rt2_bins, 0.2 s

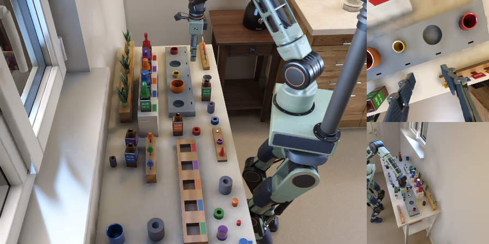R 474 -331 118, 5 0 -100, 22 -98 1, 62. Base. Camera 200 1086 1067, 16 -70 -69, -97 -22 0

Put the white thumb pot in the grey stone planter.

0 100 154 124 127 131 133 140 128 128 128
